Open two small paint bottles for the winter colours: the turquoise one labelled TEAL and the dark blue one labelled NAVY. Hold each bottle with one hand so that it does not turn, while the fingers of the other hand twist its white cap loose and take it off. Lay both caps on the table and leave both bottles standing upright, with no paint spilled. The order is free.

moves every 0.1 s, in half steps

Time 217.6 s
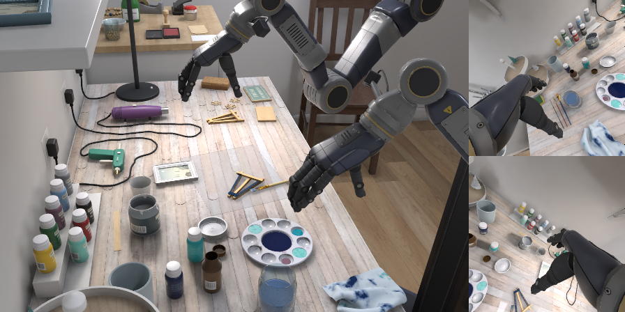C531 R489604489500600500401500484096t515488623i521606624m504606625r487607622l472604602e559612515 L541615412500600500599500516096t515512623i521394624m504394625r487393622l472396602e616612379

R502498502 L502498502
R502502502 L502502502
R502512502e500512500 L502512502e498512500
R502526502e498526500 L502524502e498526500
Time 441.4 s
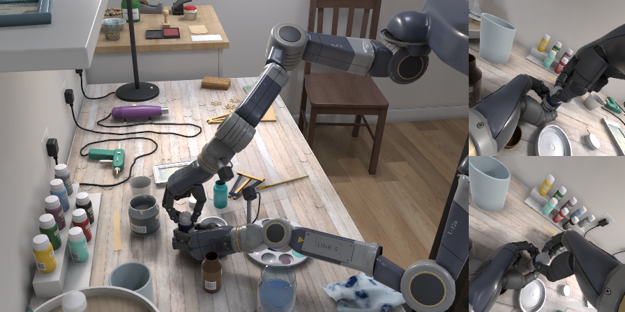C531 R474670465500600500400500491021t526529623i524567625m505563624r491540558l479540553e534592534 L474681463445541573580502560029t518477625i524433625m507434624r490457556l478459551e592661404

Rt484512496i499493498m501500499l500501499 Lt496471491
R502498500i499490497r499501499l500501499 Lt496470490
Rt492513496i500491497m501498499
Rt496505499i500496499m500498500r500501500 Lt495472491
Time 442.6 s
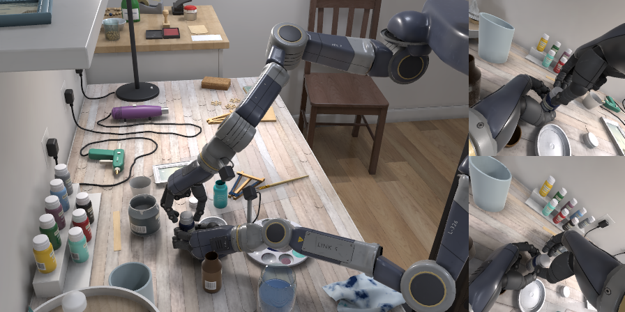C531 R474670465499600500401499490032t523522624i523571626m505568624r491540558l478540552e534592535 L475681464446541573581502559029t515476624i524433626m507432625r490457556l478459551e592661404

Rt492502500i500496500m501499501r499500509l501499507 Lt498481495i499510497
R502496500t492511500i500488500m501491501 Lm499508498
Rt494508501 Lt498478494i499511497m499509498
Rt498503499i500500499m500501499r500500501 Lt498477493m499510497
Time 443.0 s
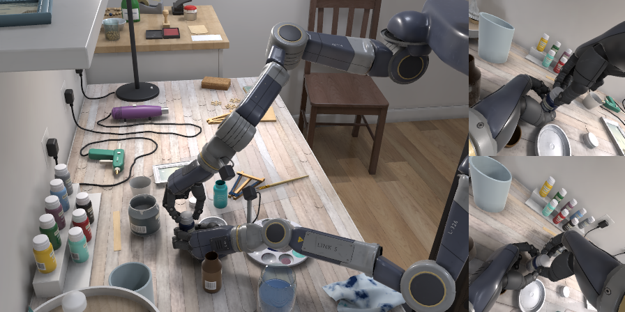C531 R474669464499600500401499490025t516524626i524564627m506564626r490540566l479539559e534592535 L475681464446541573581502559029t515476624i525433626m507432625r490457556l478459551e592661404

Rt500511496i499499498m500500497r500500497l500500498
Rt501520493i499495497m500496496
Ri499493497m500493497r500500497l501500497
R500498502500500500500t500520494i499489497m500490497r500500497l501501497 Lt499476493i498512496m500511497
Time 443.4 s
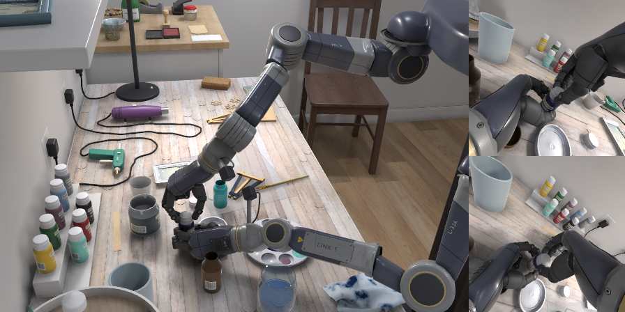C531 R474670464499600500401499490024t517527624i524566625m506566624r490540563l479539557e534592535 L474681464446541573581502559029t515476624i525432626m506432625r490457556l478459551e592661404

hold
Rr500500497l500500498
Rr500500497l500500498 Lt499475492i498513496
Rl500500498 Lt499474492i498514496m499512496
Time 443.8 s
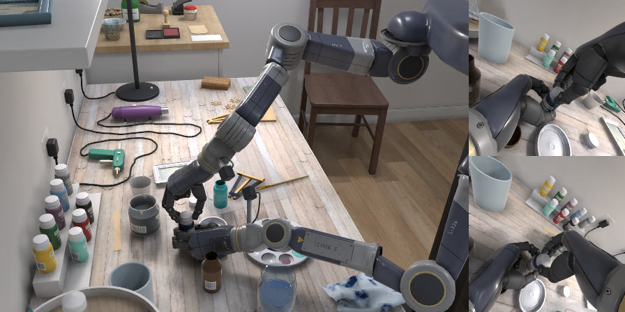C531 R474670464500600500401500490023t517526624i524565625m506565624r490540559l479540554e534592535 L474681464446541573581502559029t515476624i525432626m507432625r490457556l478459551e592661404

R500502500 Lt499473492
R500506500r500501498l500501498
R502510502
R502512502 Lt499475492
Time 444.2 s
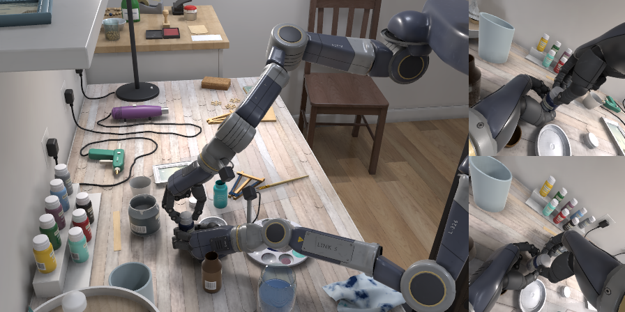C531 R474670464499600500401499490023t517526624i524565625m506564624r490541557l479541551e534592534 L474681464446541573581502559029t515476624i525432626m507431625r490457556l478459551e592661404

R502512502t501521494m500493497r499501499l500501499
R502512502 Lt499477493i497513496m499511497
hold
Ri499491498m499493498r500502499
R502512502
R502514502
R502518502 Lt500476492i499514496m500512496
R502522502
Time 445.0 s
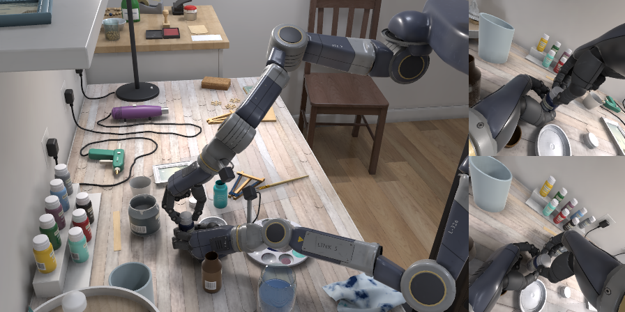C531 R474671464499600500401499490023t517526624i524564625m506564624r490543556l478542551e534593534 L474681464445541573581502559029t515476624i524432626m506431625r490457556l478459551e592661404

R502524502
Lt499475492i498515496
hold
Lt499474492m499513496
hold
Lt500472491i497517495m499514496
Lt503459482i496523491m499521492
Lt503456479i496525490m499522490
Lm499523490
Lt503456479
hold
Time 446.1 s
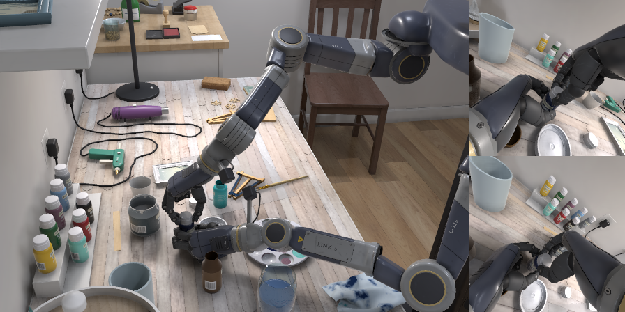C531 R474671464499600499401499490023t517526624i524564625m505563624r490543556l478542551e534593534 L474681464445541573581502559028t515475624i524432626m507432625r490457556l478459551e592661404

hold
R502510502
R504500502t500517495i498493498m500494498e500492496
R502500502t500506499i499498499m500498499
R502500502t500499500i500501500m500501500
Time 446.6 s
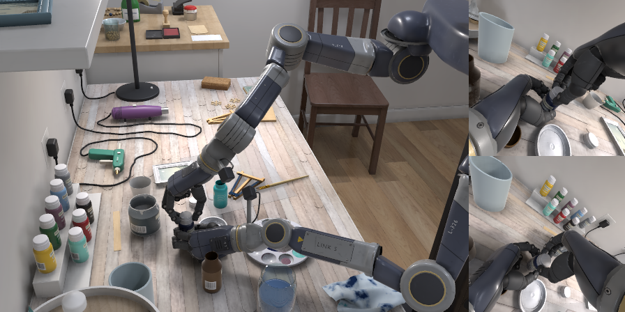C531 R474671464499600500401499490024t517525624i524565625m505564624r490543556l478542551e534592534 L474681464446541573581502559028t515475624i524433626m507432625r490457556l478459551e592661404

Rt500498500i501502500m500502500
Rt500497500i500503500m500503500
Rt500497500i500503500m500503500
hold
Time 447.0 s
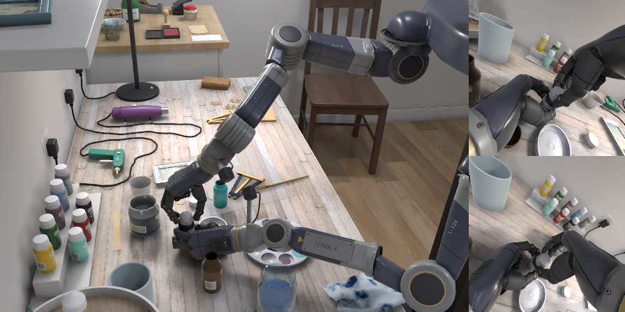C531 R474671465500600500401500490030t517522624i524568625m505567624r490543556l478542551e534592534 L474681464446541573581502559028t515475624i524433626m507432625r490457556l478459551e592661404

Rt500499500
R502500498500504500500t499501500i500503500m500502500r500499504l500499503
R502500498500532500500t498501500m501503501
R502500500500562500500r500498507l501498506
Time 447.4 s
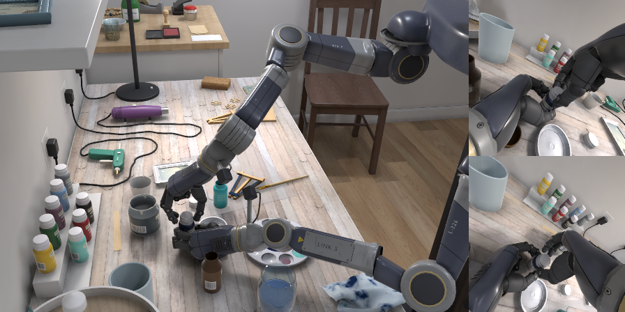C531 R474671465500600500400500494033t517521624i524570625m505569624r490542558l478541552e534592531 L475681464446541573581502559028t515475624i524433626m507432625r490457556l478459551e592661404

R502498500500576500500e510516423
R502498500500578500500m500501500r500498503l501499504
R502498500500578500500r500500502
R502500500500574500500r500500501
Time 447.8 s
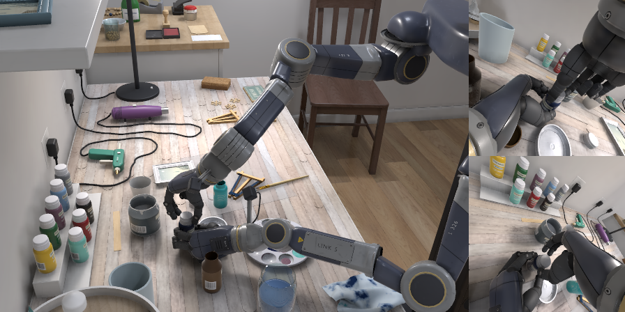C531 R474671464500600500416500554035t515521624i524571625m506571625r490540564l479539558e537597515 L474681463446541573581502559028t515475624i524433626m507432625r490457556l478459551e592661404

R504500500500546500500
R504500502502516500500
Rr500500501
R502500502500500500500i499497500m500498500r500500502l500500501
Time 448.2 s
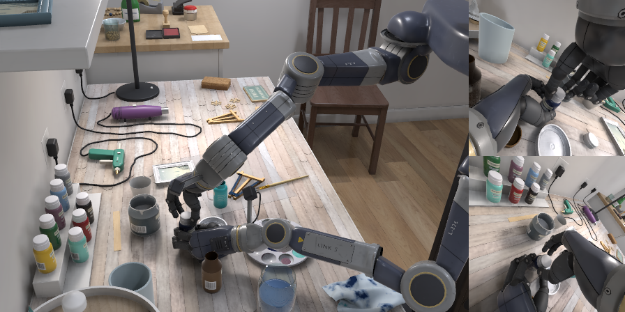C531 R474671464500600500429500570035t515521624i524571625m506571625r490540564l479539558e540601507 L475681463446541573581502559028t515475624i524433626m507432625r490457556l478459551e592661404

Ri499489500m500489500
Ri500488500l500500501
Rt500504500i500500499m500501500
Rt501513498i499500499m500501499r500500499l500500499
